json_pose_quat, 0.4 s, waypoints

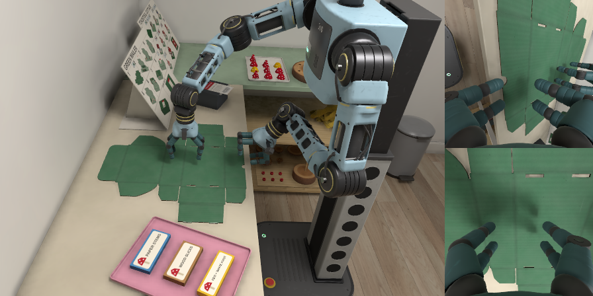R 485 -14 803, 0 0 -100, -100 0 0, 73, tips 19 -45 131, 19 45 131, -19 45 131, -19 -45 131. L 286 0 805, 61 0 -79, 79 0 61, 41, tips 19 29 113, 19 -28 113, -19 -28 113, -19 28 113. Base. Camera 403 960 1558, -3 -80 -60, -100 1 5
{"right": {"position": [0.485, -0.014, 0.803], "rotation": [0.000, 0.706, -0.708, -0.002], "gripper": 0.073, "thumb": [0.019, -0.045, 0.131], "index": [0.019, 0.045, 0.131], "middle": [-0.019, 0.045, 0.131], "ring": [-0.019, -0.045, 0.131]}, "left": {"position": [0.286, 0.000, 0.805], "rotation": [0.230, 0.670, 0.668, 0.229], "gripper": 0.041, "thumb": [0.019, 0.029, 0.113], "index": [0.019, -0.028, 0.113], "middle": [-0.019, -0.028, 0.113], "ring": [-0.019, 0.028, 0.113]}, "base": [0.000, 0.000, 0.000]}

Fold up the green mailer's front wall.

{"right": {"position": [0.485, -0.014, 0.791], "gripper": 0.074, "ring": [-0.019, -0.046, 0.131]}, "left": {"position": [0.290, -0.001, 0.790], "index": [0.019, -0.029, 0.113], "middle": [-0.019, -0.029, 0.113], "ring": [-0.019, 0.029, 0.113]}}
